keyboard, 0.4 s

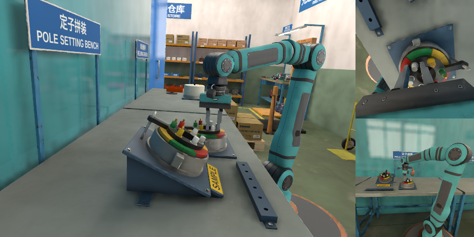R 143 228 845, 1 100 -1, -99 1 12, 28. Base. Camera 321, 1 23 97, 100 -6 0

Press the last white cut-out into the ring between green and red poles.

> r67 s1
